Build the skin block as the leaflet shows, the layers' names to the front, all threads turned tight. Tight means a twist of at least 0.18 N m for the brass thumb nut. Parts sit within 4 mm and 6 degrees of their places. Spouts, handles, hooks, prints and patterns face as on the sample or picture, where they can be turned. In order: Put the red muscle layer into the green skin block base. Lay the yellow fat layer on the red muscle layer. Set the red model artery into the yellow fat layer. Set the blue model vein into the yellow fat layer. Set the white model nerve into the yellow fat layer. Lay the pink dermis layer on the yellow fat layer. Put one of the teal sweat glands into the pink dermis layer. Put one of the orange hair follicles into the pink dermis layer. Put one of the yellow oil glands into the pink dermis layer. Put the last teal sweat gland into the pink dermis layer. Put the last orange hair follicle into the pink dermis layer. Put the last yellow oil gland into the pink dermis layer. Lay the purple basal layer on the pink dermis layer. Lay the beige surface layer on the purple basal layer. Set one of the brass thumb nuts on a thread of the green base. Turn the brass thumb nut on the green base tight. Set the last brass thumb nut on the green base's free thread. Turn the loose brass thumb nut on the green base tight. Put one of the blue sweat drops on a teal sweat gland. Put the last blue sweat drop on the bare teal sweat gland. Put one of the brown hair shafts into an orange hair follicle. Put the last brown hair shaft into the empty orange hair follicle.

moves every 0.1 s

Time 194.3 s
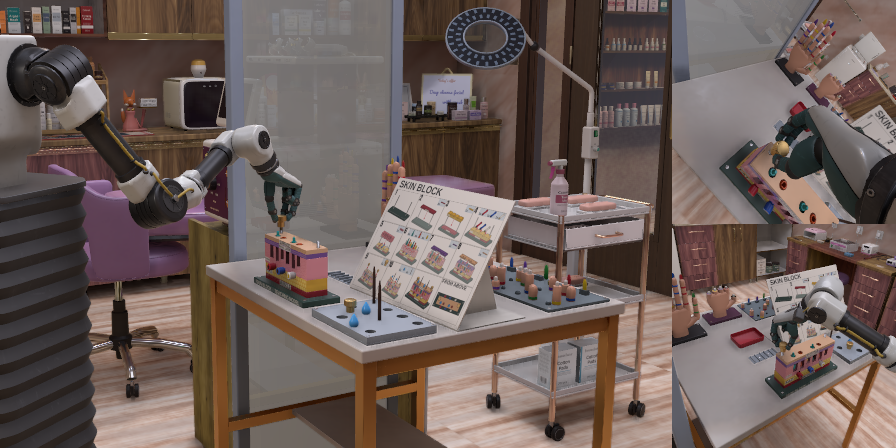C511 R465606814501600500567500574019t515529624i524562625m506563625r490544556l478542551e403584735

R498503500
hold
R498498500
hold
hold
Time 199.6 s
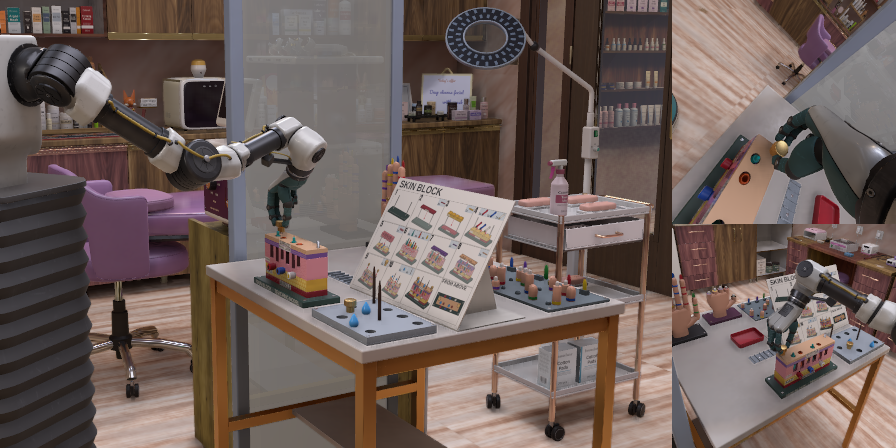C511 R466609814500600500450500587019t514528624i524562625m506563625r490540564l479539558e421566742

R498498499500546500500t503518495i498491497m500493497r500500497
R498498500500551500500t504519495i498489497m500492497r500500497l501500497
R499498500500553500500t504520494m499491496r500500497
R499499500500555499500r500500497l500501498
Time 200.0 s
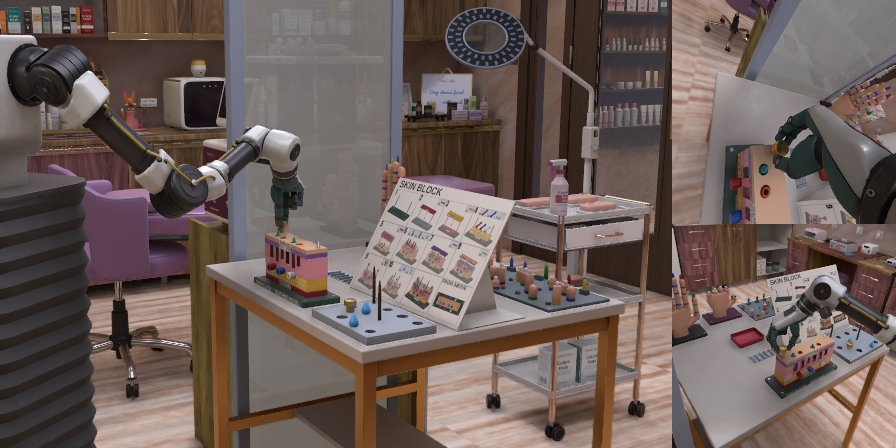C511 R466609814499600500505500600018t514529624i524562625m506563625r490540561l479539556e414578731

R499499500499558499500r500500497l500500498
R499498500499559500500
R499499500500559500500t504519494i497488496m500492497r500501498l500501498
R499499499499560500500
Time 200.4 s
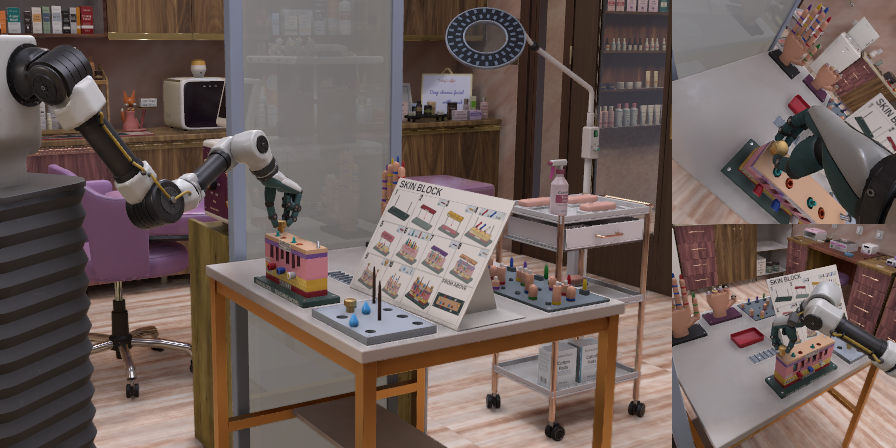C511 R466609814499600500574500567018t514529624i525562626m506562624r490540558l479539553e400585738

R499498499499560500500
R499499499498559500500t504520494r499501499l500501499
R499499499499558500500
R499498499499557500500
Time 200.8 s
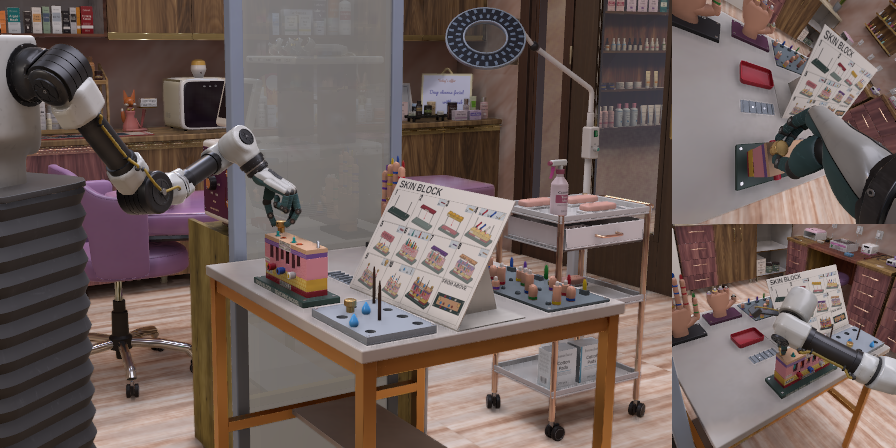C511 R466609813499600501598501482018t515529624i524562626m506562624r490541557l478541552e393579756

R499498499499554500500r500502499l500501499
R499498499499548500500
R499498499499539499500
R498498499500527499500
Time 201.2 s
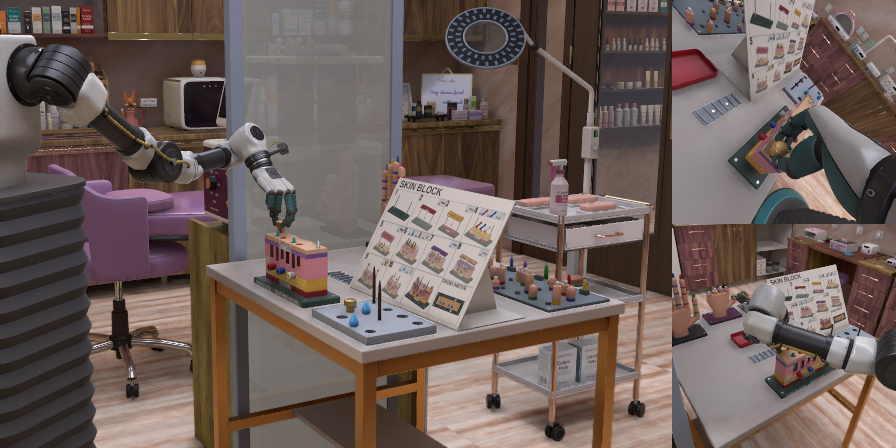C511 R466609813500600500571500429018t515529624i524562626m506562624r490543556l478542551e397564771

R498498499500514500500
hold
hold
hold
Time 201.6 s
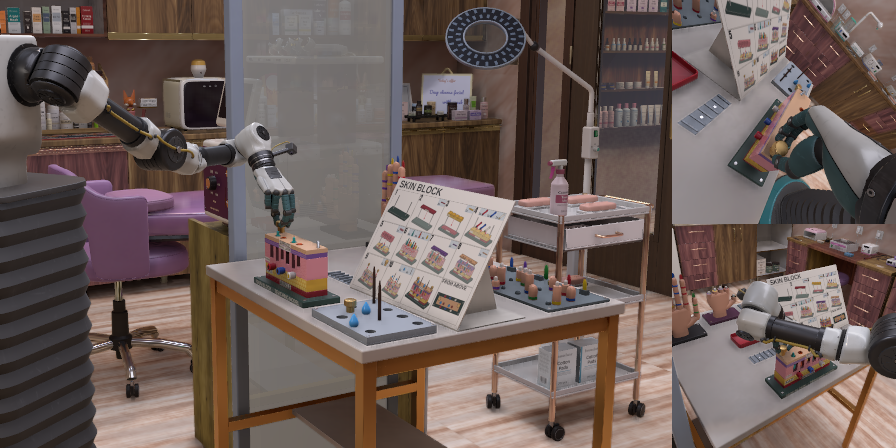C511 R466609813500600500557500418018t515529624i524562626m506562624r490543556l478542551e398559773

R499497499500498500500t502512497i499493498m500496499
R498496498500496500500t500501500i500499500m500499500
Rt500498500i500502500m500502500
R498496499501497500500t500496500i500504500m500504500
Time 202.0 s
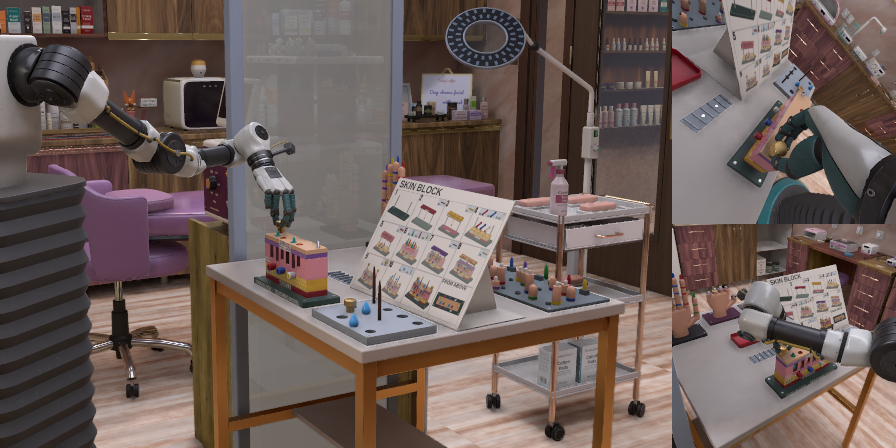C511 R466608813500600500560500420022t515526625i524564626m506563625r490543556l478542551e398561772

R499497499501491500500t499494500i500509500m500508500r500499502l500499501
R499499499500481500500t500495499i499508499r500498504l500498504
R499500499500467500500t500498499r500499503l501497504
R498499500500456500500i500501500r500499506l501499505
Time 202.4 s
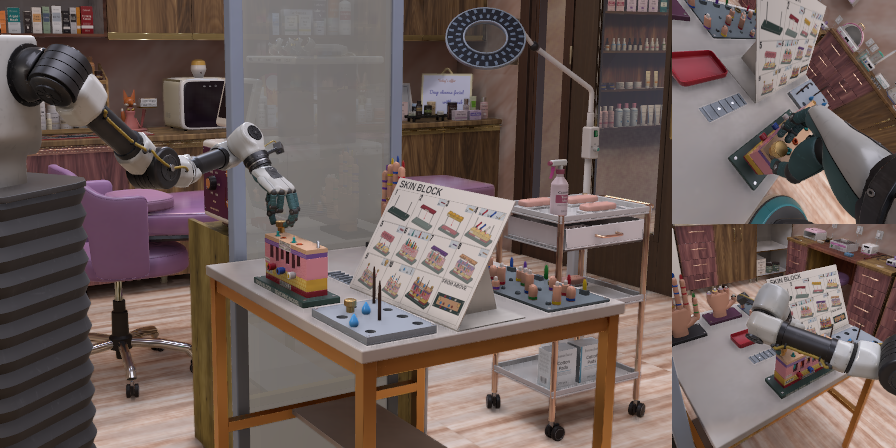C511 R466608813499600500582501443034t515521624i523572625m506570625r490541559l478539554e395569767

R498498499500448499500t500501500m501501500
R498498500500444499500r500500504l500500503
R499498500501442500500r500500502
R499498500501441500500r500500502l500500502
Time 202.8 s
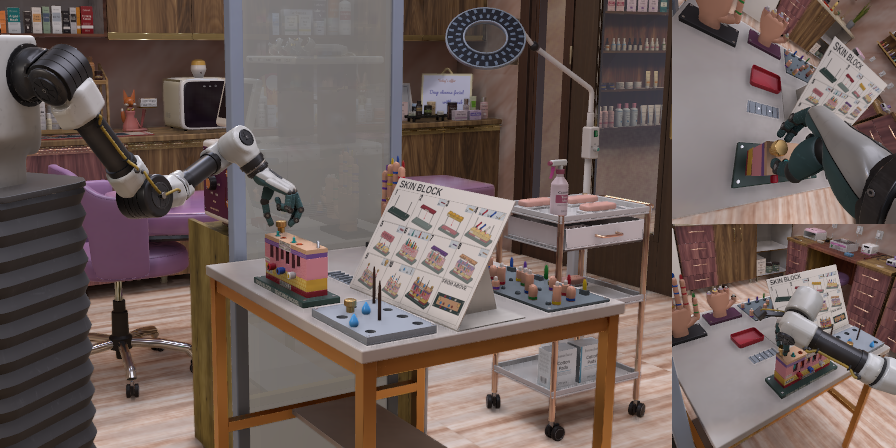C511 R466608813500600500599500516034t515522624i524571626m507571625r490541564l478539558e393582751

R499498500500441500500
R499498500500441500500r500499501l501500501
R499497500501441500500
R498498500501442500500
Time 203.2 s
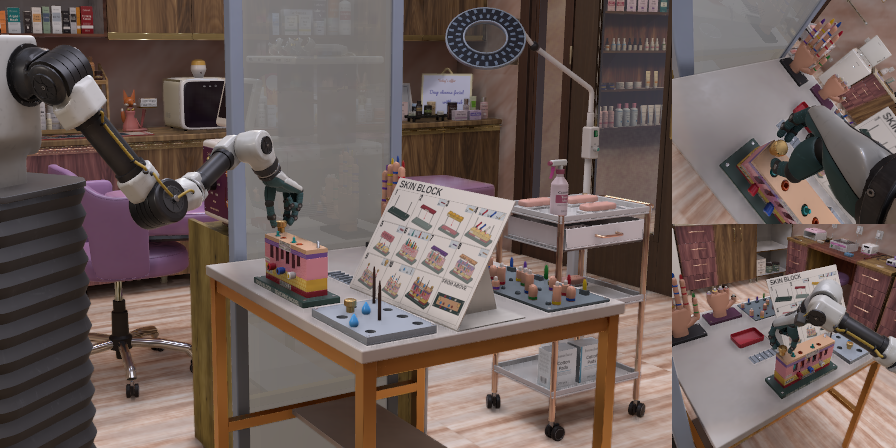C511 R466608813501600499556500583034t515522624i524571626m507571625r490540566l479539559e404584735

R498498500501443501500
R499498500501445501500
R499497500501447501500
R499497500500449501500
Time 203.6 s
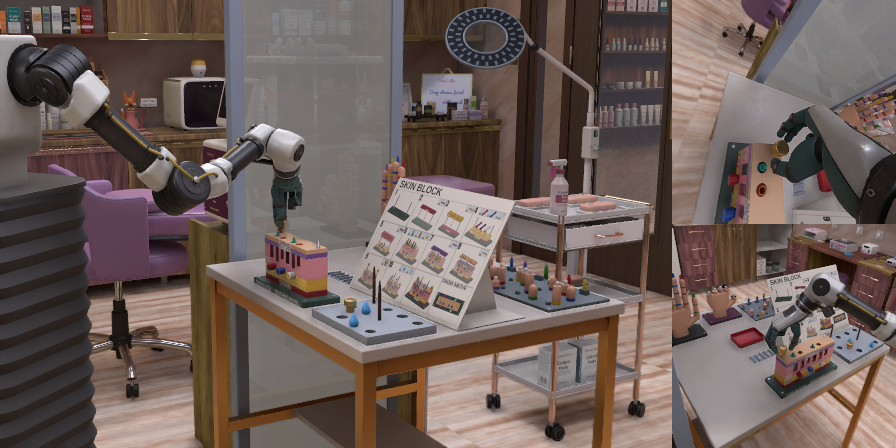C511 R465609813501600500485500599034t515522624i524571626m507571625r490540566l479539559e416575732

R499497500500451501500t500504501i500494500m500496501
R498497500500458500500
R497498500501469500500t500505500i500494500m500495500
R498498499500484500500t500506500i500494500m500494500
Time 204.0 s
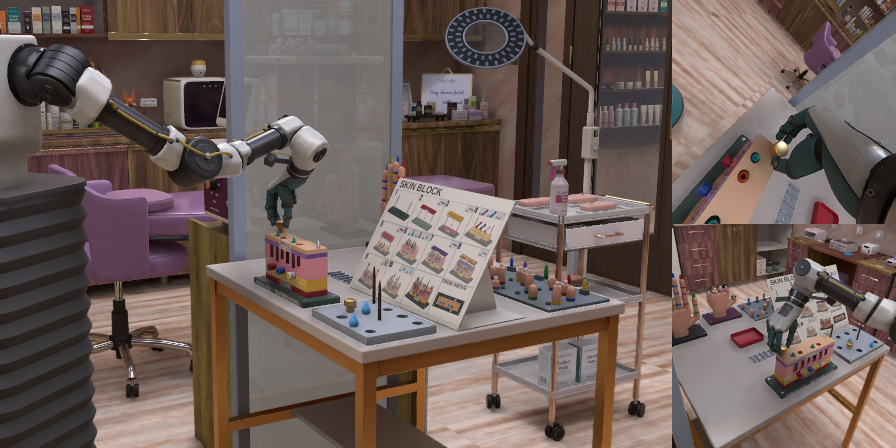C511 R465609814500600500438500578025t515526625i524565626m507566626r490540566l479539559e421563746

Rt500501500i500494500m500494500
R498498499500499500500i499494500m500494500
R499498499500503500500t500507498i499497499m499497498
R499499498500514500500t501516496i499494498m499495497r500501498l500500498
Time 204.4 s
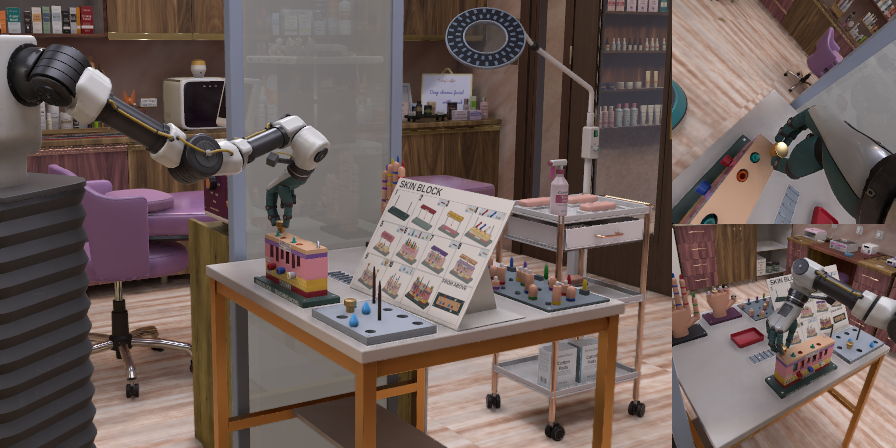C511 R465609814500600500437500577021t515526625i524561626m507563626r490540566l479539559e421561748

R500499498500526499500t502523493i498492497m499492496r500500497
R499499499500538500500t502522493i498490496r500500497l501500497
R499499499500546500500m500491496r500500497
R499499499500551500500t503520494i498489496r500500497l501501498
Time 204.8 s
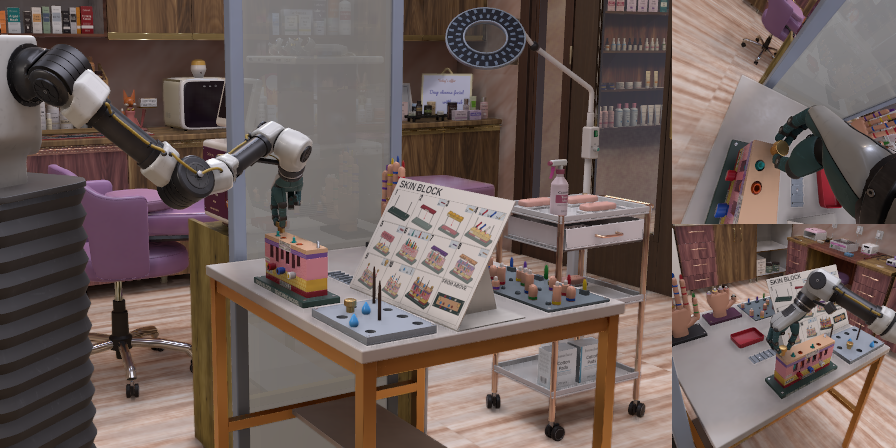C511 R466609813500600500488500599018t514530624i524562626m506563625r490540562l479539556e418572735

R498499500500553500500t503519494r500500497l500500498
R499499500500555500500r500500497l500500498
R499499500500557500500
R499498499499558500500r500501497l500501498
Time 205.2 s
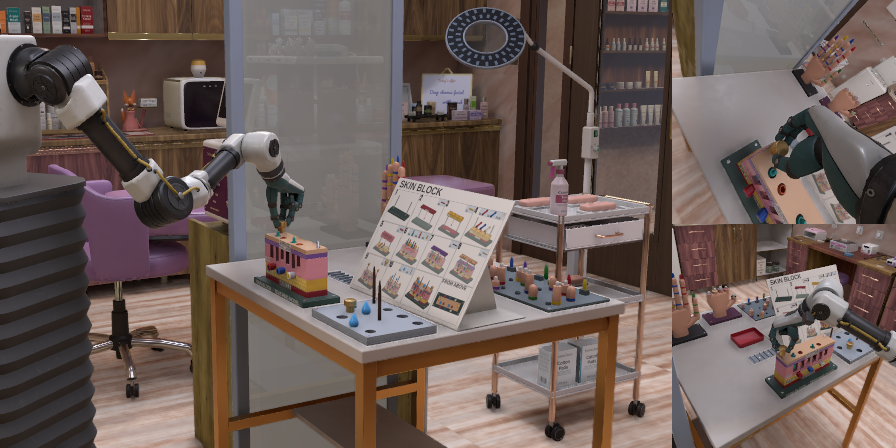C511 R466609814499600501559500581018t515529624i524562626m506563625r490540559l479540554e407583732

R499498499499560500500
R499499499499560499500
R499499499499560499500r499501499l500501499
R499498498499559500500
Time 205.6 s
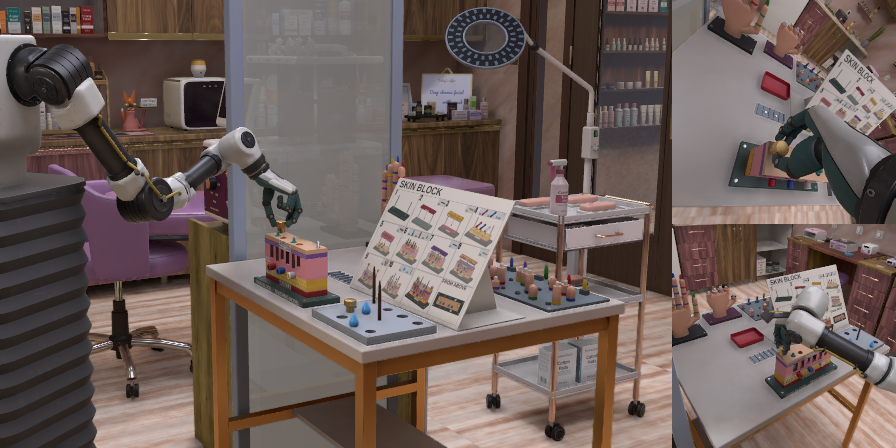C511 R466609814500600501599500512018t515529624i524562626m506563625r490541557l478541552e394584747

R499498498499558500500
R499498498499556500500r500502499l500501499
R499498498499554500500
R498498498499548500500
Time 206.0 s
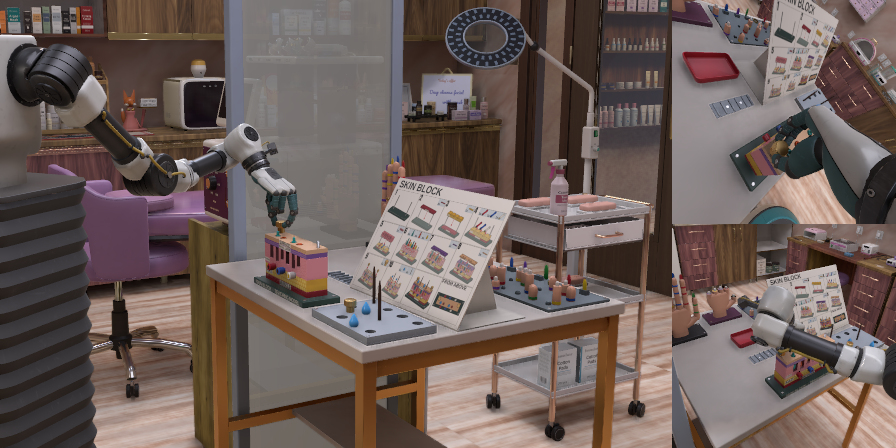C511 R466609814500600500585501447018t516529624i524562626m506563625r490543556l478542551e394572764

R498498498499539500500
R498498498500528500500
R498498498500514500500
hold
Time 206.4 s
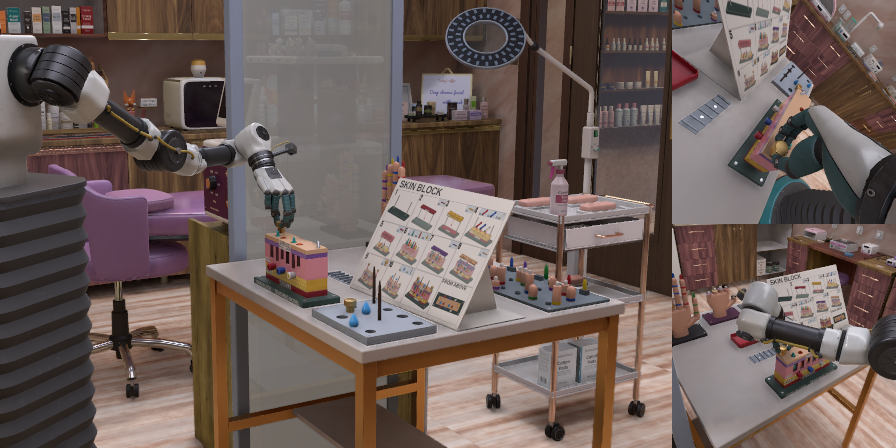C511 R466609814500600500557500418018t516529624i524562626m506563625r490543556l478542551e398560773

hold
R499497498501497500500t500516495i498491497m500494498
R499496498501496500500t500506498i499496499m500498499
R499496498500496500500t500499500i500501500m500501500
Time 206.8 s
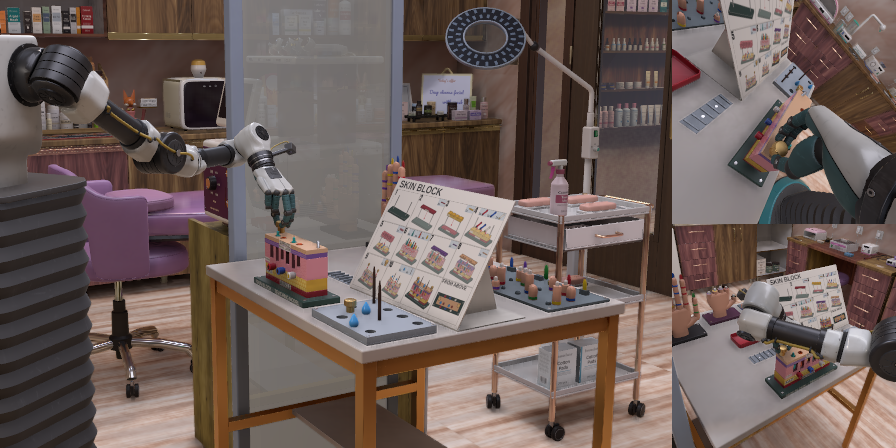C511 R466609813500600500559500419020t516527624i524562626m506563625r490543556l478542551e398561772

R498496498500496500500t500498500i500503500m500503500
R498497499500490500500t499497500i500505500m500505500
R499499500501481500500t499495500i500509500m500507501r500499502l500500502
R499500500501467500500t499495500i500507500r500498506l501498505
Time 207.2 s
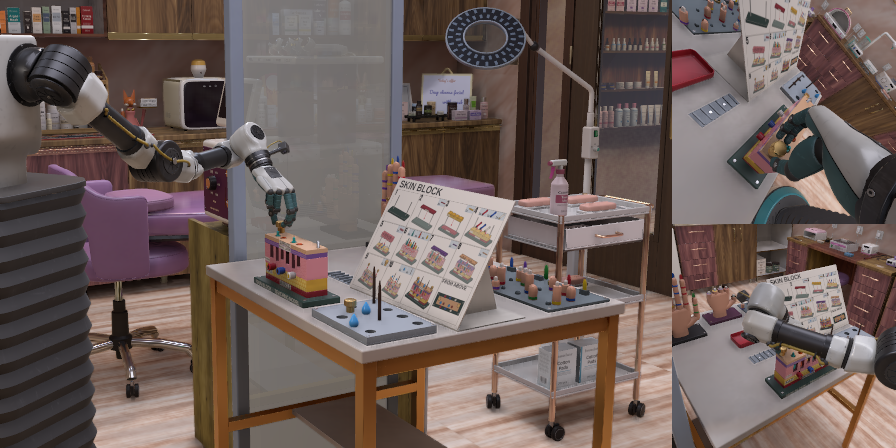C511 R466608813500600500572500431031t516523625i524570626m506569625r490542557l478542552e396565770

R499499500500456500500t499498500i500504500m500504500r500499504l501497506
R499499499500448500500r500497504l500499503
R499498500500444500500t500501500r500498504l500500502
R499498499501441500500t500501500l500500502
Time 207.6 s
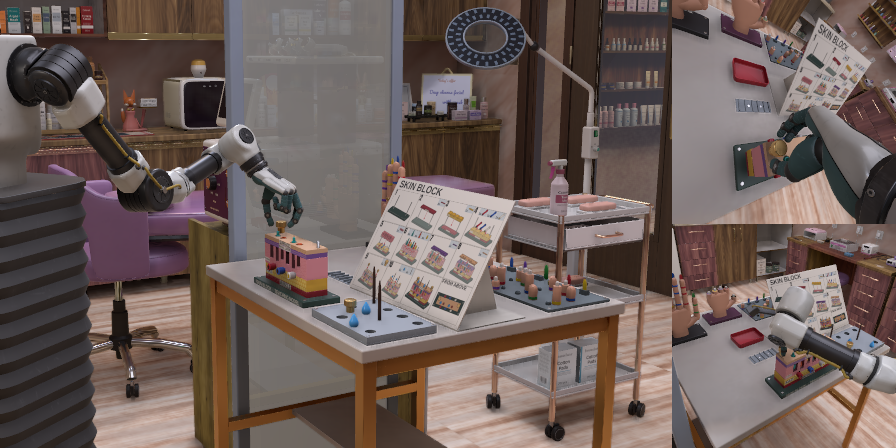C511 R466608813499600499600501496035t515522625i524572626m506571625r490539563l478540557e393580755

R499498500501441499500
R499498500501441499500r500501502
R498498500500441500500l500500501
R498498500500441500500
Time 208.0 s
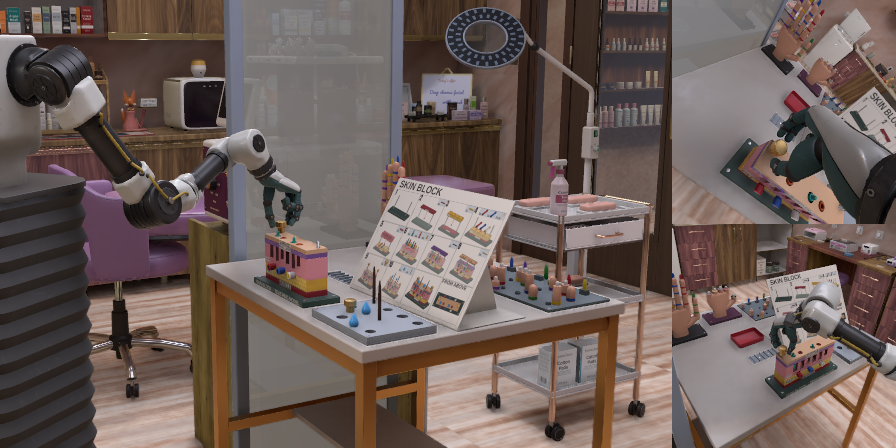C511 R466608813500600499579500562034t515522625i524572626m506571625r490540565l478540558e400585738

R498498500500441501500
R499498500501442501500l501499501
R499497500501445501500
R499498500501447501500
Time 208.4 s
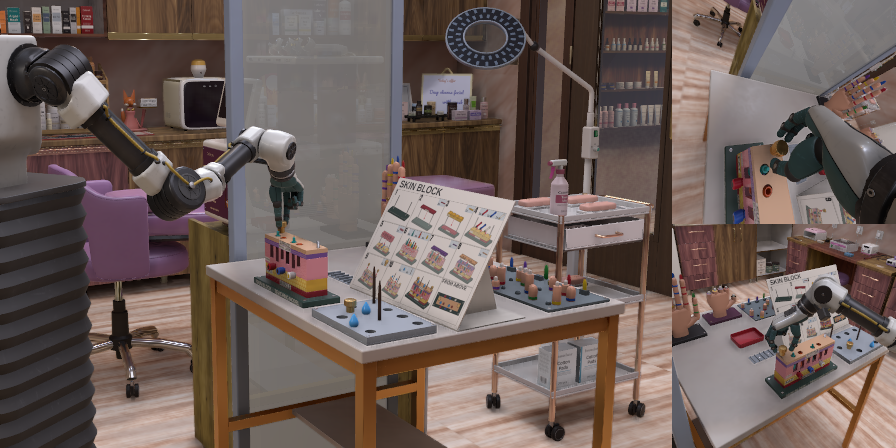C511 R466609813501600499502501600034t515522625i524572626m506571625r490540566l479539560e414578731

R499498500500448501500
R499498500500451501500t500506500i500494500m500495500
R498497500501459501500
R498498499501470501500t500506500i500494500m500495500
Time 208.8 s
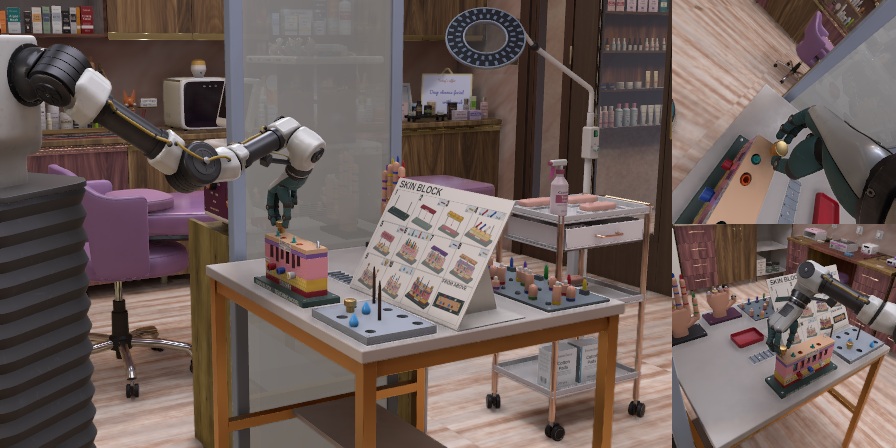C511 R466609814500600500444500583025t515527625i524566626m506567625r490540566l479539560e421565743

R498498498500484500500t500505500i500494500m500495500
Rt499500500i500494500m500495501
Rm500498500
R499498499500503500500t500508498i499497499m500498499l500500499
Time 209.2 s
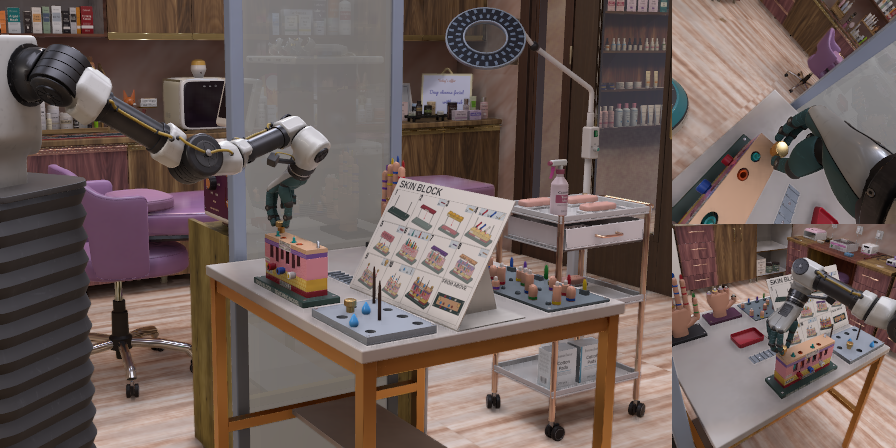C511 R465609814500600500436500577022t515526625i524562626m506564626r490540566l479539560e422561748

R499499499500513500500t502517495i498495497m500495497r500500497l500500498
R499499499500526499500t502522493i498492497m500493496l501500497
R499499499500539499500t502516495i499493497m500494497r500500497
R499498499500547500500t502516495i499492497m499493497r500500497l501501497
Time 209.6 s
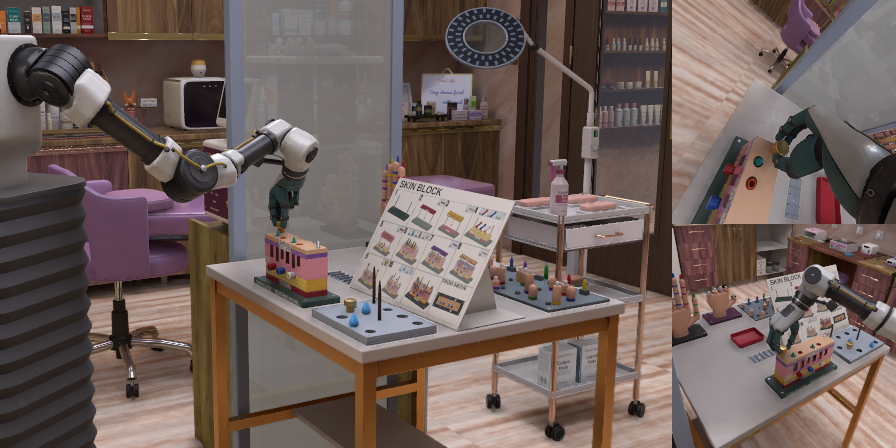C511 R466609813500600500471500596019t515530624i524563625m507565625r490540563l479539557e420569738

R499498500500551500500t502516495i498491497m499492497r500500497
R499498500500553500500t503518494i498489497m499490496r500500497l500500498
R499498500500555500500r500500497l500500498
R499498500500557500500m500491497l500500498
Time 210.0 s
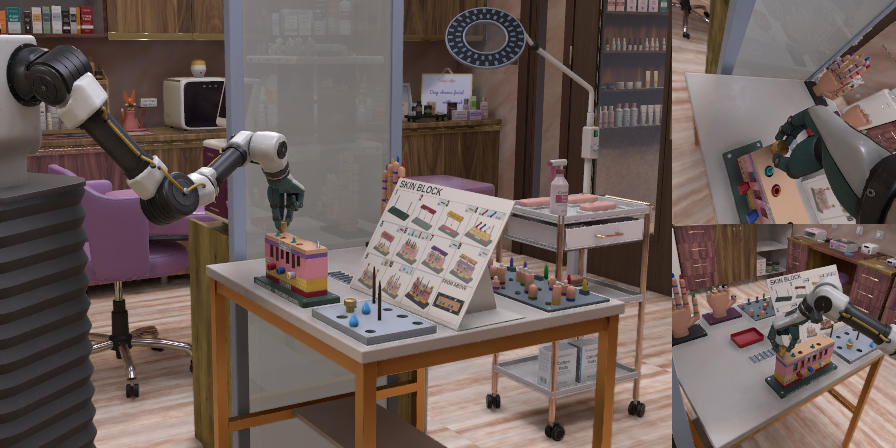C511 R466609813499600500543500590018t515530624i525563625m506564625r490540559l479540554e410580731

R499498500500558500500r500501498l500501498
R500498499499559499500
R500498499499560499500
R500498499499559500500t502519494r499501499l500501499
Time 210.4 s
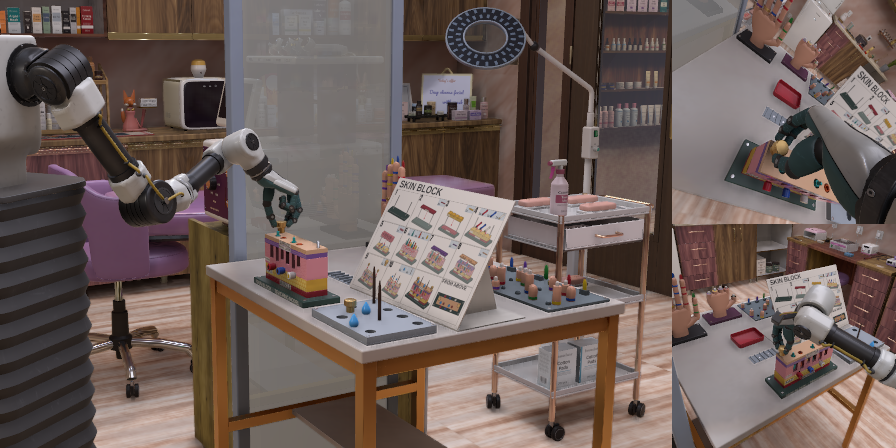C511 R466609814499600501591500541018t516530624i525563625m506564625r491541558l479541552e397585742

R500498499499559500500
R500498498499559500500
R499498498499557499500r500501499
R499498498499553499500
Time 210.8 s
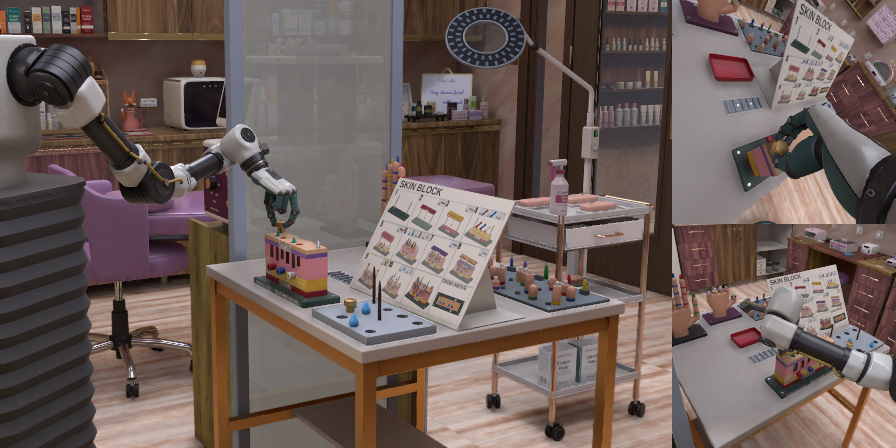C511 R466609814500600500589500455018t516529624i525562625m506563625r490542557l478541551e393576760

R499498498499548500500
R499498498500540500500
R499498498500528500500
R499498497500514500500
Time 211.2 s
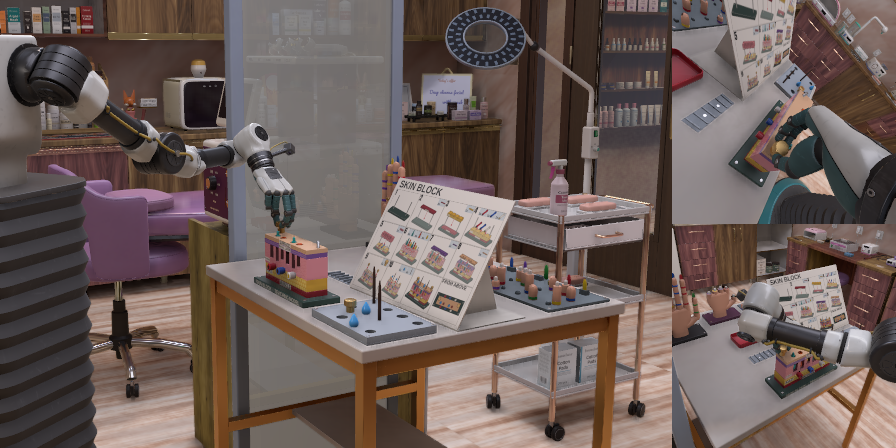C511 R466609814500600500558500418018t515529624i525562625m506563625r490542556l478541551e398561772

hold
hold
R499497498500497500500t502516496i498492498m500495498r500501499
R499495498500495500500t500506498i499497499m500498499r500501500
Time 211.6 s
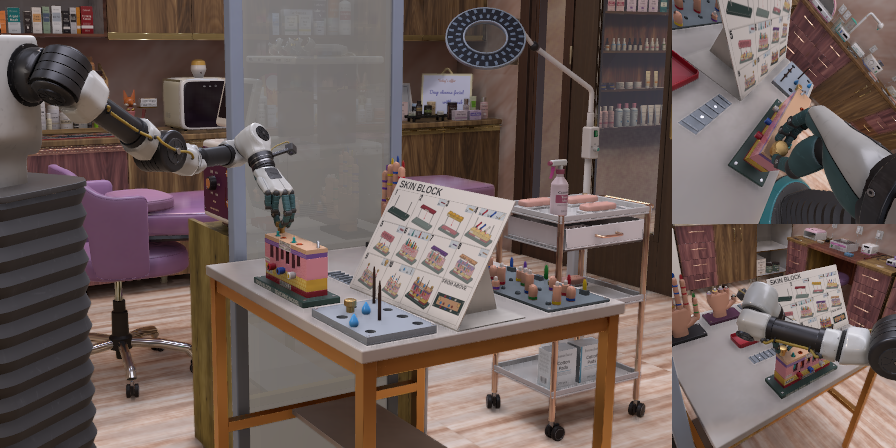C511 R466609814500600499558499418019t516528625i524562626m506563625r490543556l478541551e398560773

Rt500499500i500501500m500501500r500499500
R499496498500497500500t500498500i500503500m500503500r500499500
R499497499501490500500t499497500i500505500m500506500
R499499499501480500500t499495500i500508500m500507501r500498502l500499503
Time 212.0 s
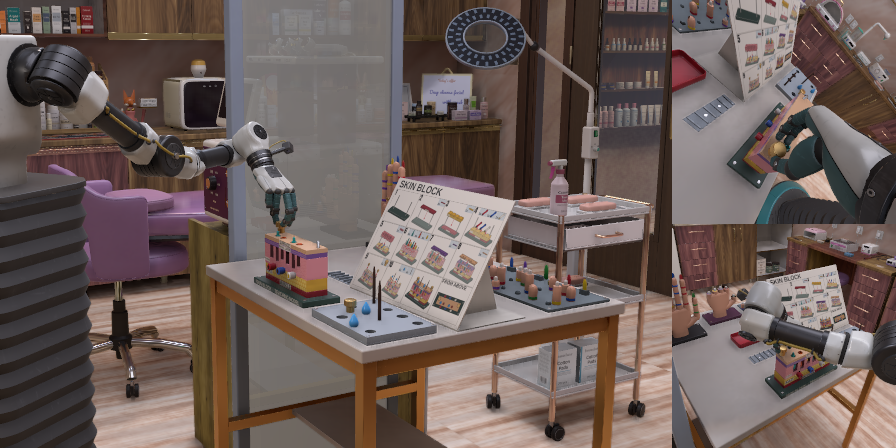C511 R466608813500600500566500424027t516524625i524566625m506567625r490542556l478541551e397562771

R498500499501467500500r500499506
R498500500500456500500t499498499i499504500r500499506l501497504
R499499500500448500500m500501500l501499505
R499498500500444500500t500501500r500500502
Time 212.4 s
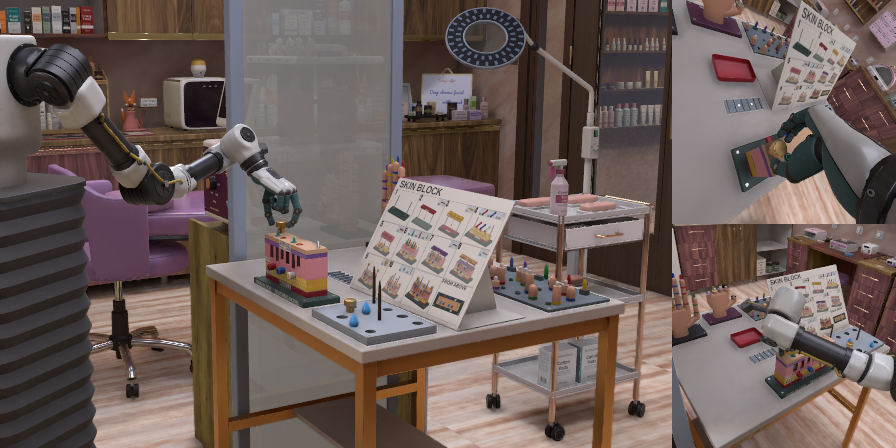C511 R466608813500600500597500476034t515522624i524571625m506571625r490540563l479539557e393577759

R499498499500442500500r500500502
R498498500500441500500r500500502l500500502
R499498500501441500500r500500502
R499498500501441500500r500500502
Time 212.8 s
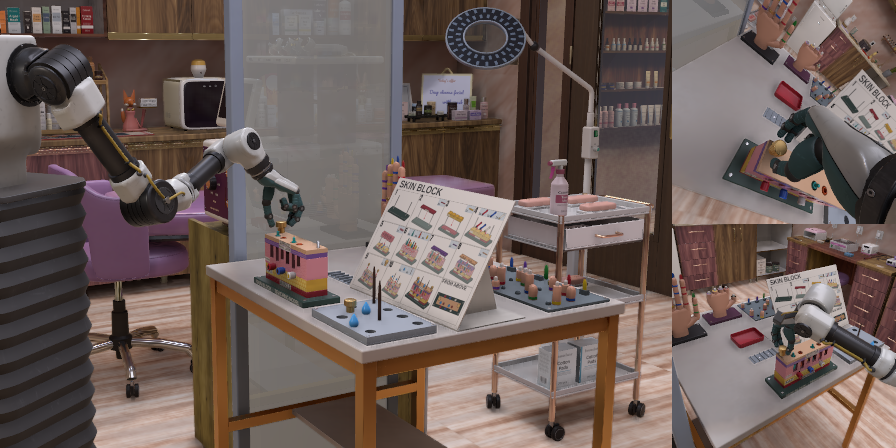C511 R466608813500600499585500553034t515522625i523571625m506571625r490540565l479539559e397585742

R498499500501441500500
R498498500501441500500
R498498500501443501500
R499498500501445501500
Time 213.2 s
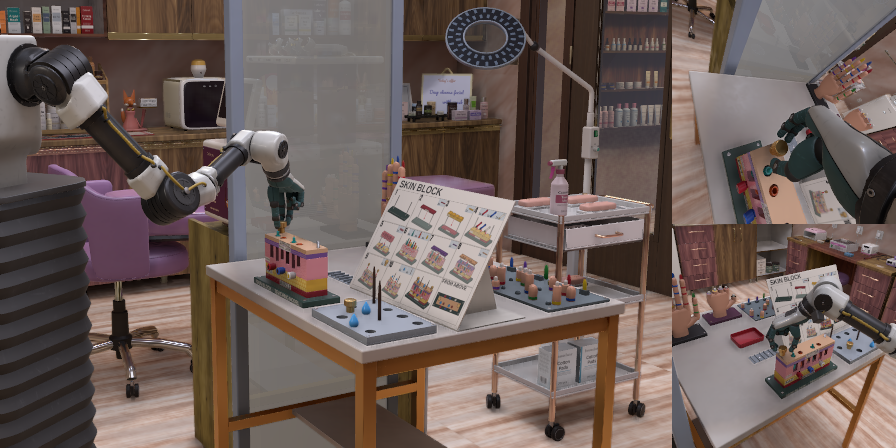C511 R466609813501600500521500598034t515522625i523571625m506571625r490540566l479539560e411580731

R499498500500446501500
R499497500500448501500
R499497500500451501500t500505500i500495500m500495500
R498498500501459501500
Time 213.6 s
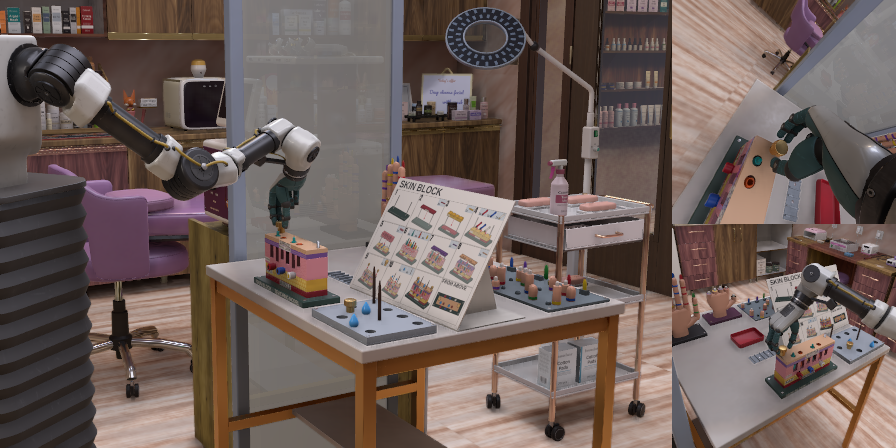C511 R466609813500600500453500588029t515524625i523569626m506568625r490540566l479539560e420568740

R497498499501469500500t500505500i500495500m500495500
R498498498500484500500t500505500i500495500m500495500
R498498499500494500500t500505500i500495500m500495500
R498498499t499500500i500495500m500499500
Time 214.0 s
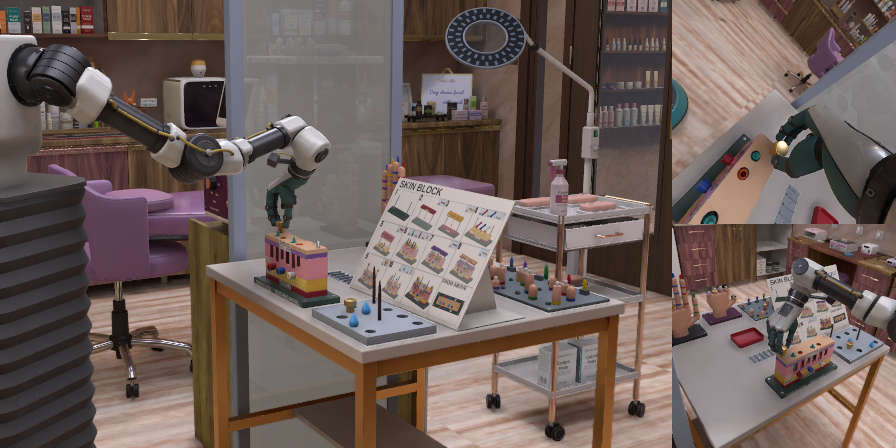C511 R466609813500600500436500577022t516528625i524564626m506564626r490540566l479539560e422561748

R498498499500503500500t500506498i500498499m500497498
R499499499500513500500t501514496i499495498m500494497r500500498l500500498
R499499499500526499500t502521493i499492497m500491496r500500497l501500497
R499499499500539499500t502521493i499491497m500490496
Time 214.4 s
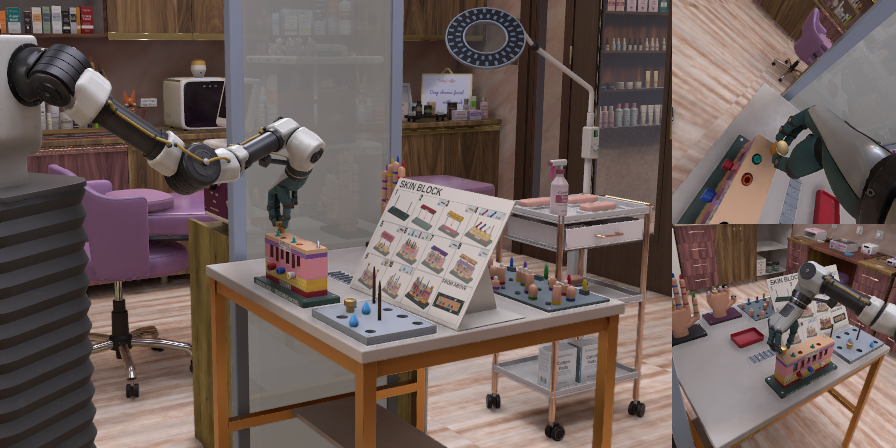C511 R466609813500600500456500590019t515529624i524563625m506564625r490540564l479539557e421566742

R498499499500547500500r500500497l501501497
R498498499500551500500i498491497r500500497
R499499500500552500500t503519494r500500497l500500498
R499499500500555500500r500500497l500500498
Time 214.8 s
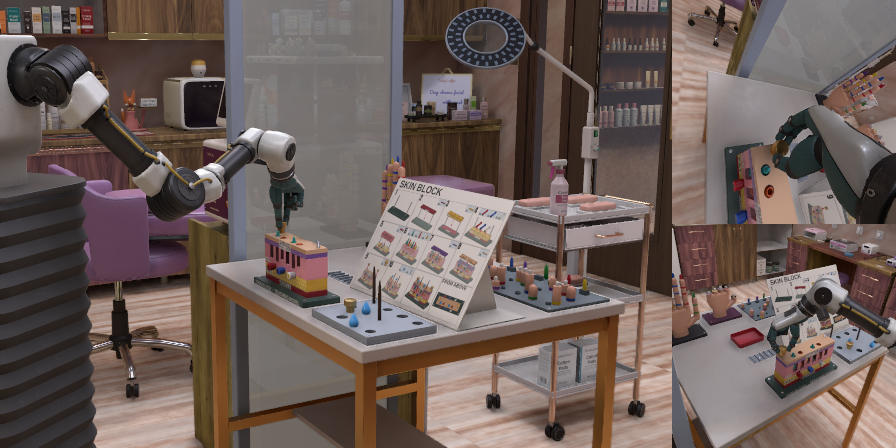C511 R466609813500600500524500597018t515530624i524563625m507564625r490540560l479540555e414578730

R499498500500557500500
R499498499500558500500r500501497l500501498
R499499499499559500500
R500499499499559500500
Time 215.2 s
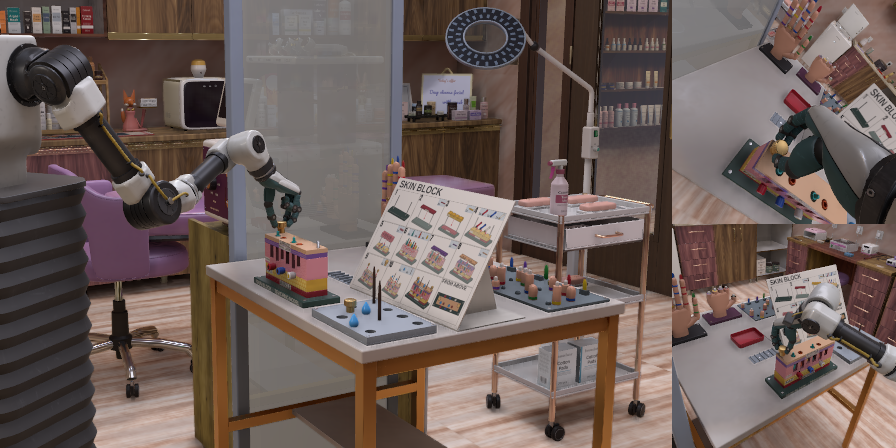C511 R466609813499600501586500551019t516530624i524563625m507564625r491541557l479541552e400585738

R500498499499560500500i498490497r499501499l500501498
R499498498499559499500
R499498498499559499500
R499498498499557500500r500502499
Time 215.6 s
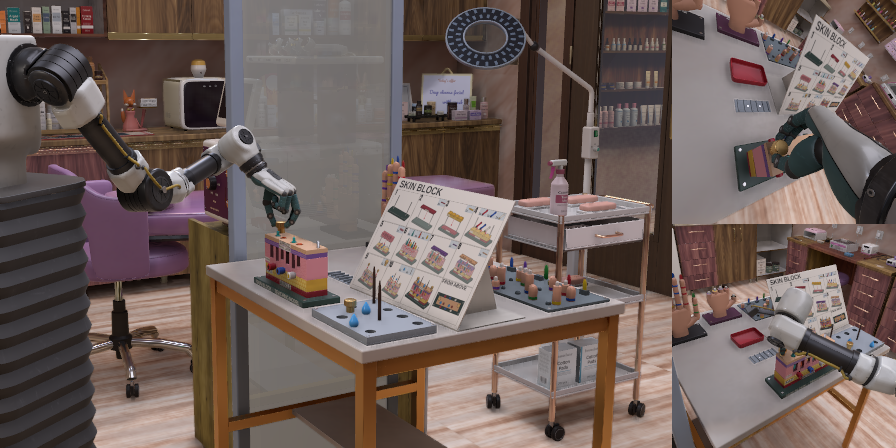C511 R466609814500600501596500472018t516529624i524563625m507563625r490542557l478542551e393580756

R500498498499554500500
R499498498499548500500
R499498498499539500500
R499498498500527500500
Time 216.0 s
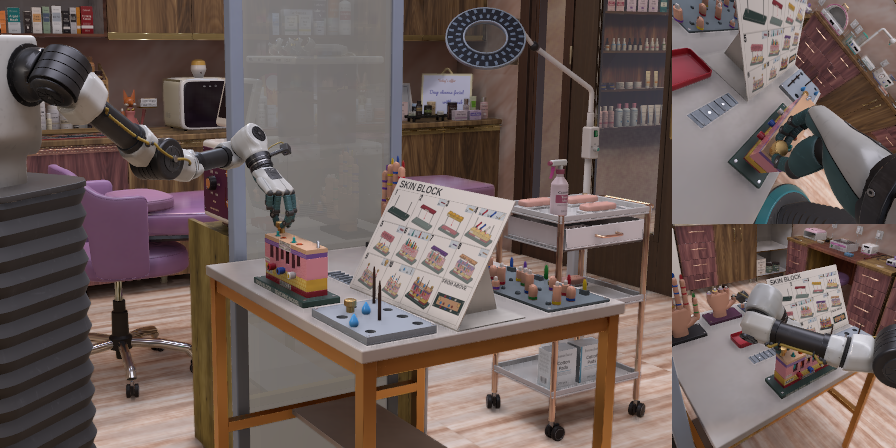C511 R466609814500600500562500422019t516529624i524563625m507563625r490543556l478542551e397564770

R499498498500514500500
hold
hold
hold
R499497498501497500500t501512497i499495499m500495499
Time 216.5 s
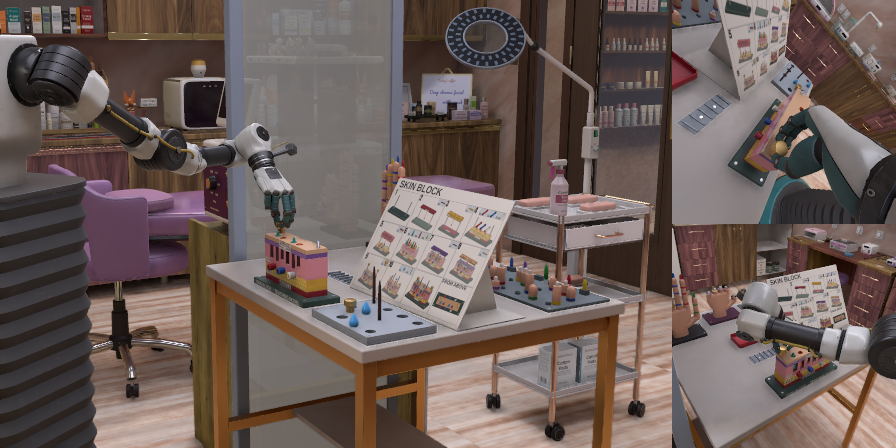C511 R466609813500600499556499417019t516529624i524562625m507563625r490543556l478542551e398559773

R499496498501495500500t500501500i500499500m500499500
R499496498t500498500i500502500m500502500
R499496498500497500500t499497500i500504500m500504500
R499498499500490500500t499495500i500508500m500508500r500499502l500499501
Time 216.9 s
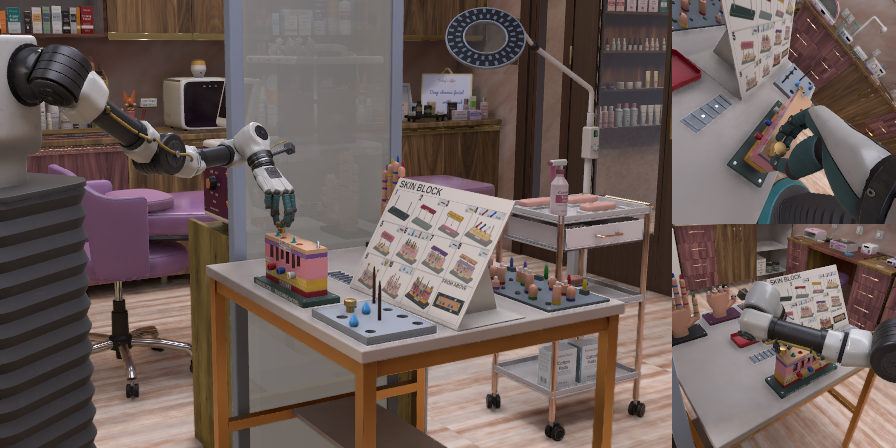C511 R466608813500600500560500420025t517525625i524565625m507565625r490543556l478542551e398561772

R499499500500480500500t499496499r500497503l500499503
R499500500501467500500t499497499r500498506l500498506
R499499500501456500500t499500500r500500504
R499499499500448500500r500500503l500500502
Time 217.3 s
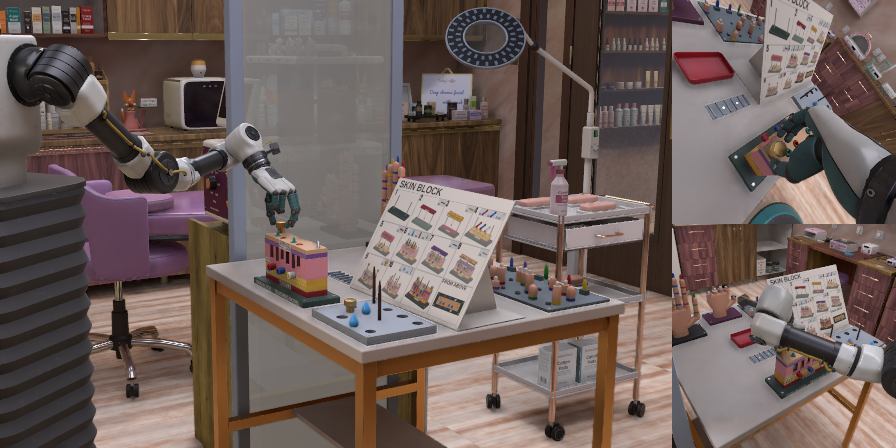C511 R466609813500600500587500450035t515521624i524571625m507571625r490541561l478539556e394573763

R498498500500444500500r500500502l501500502
R498498500500442500500r500500502
R499498500501441500500r500500502
R499498500501441499500r500500502l500500502
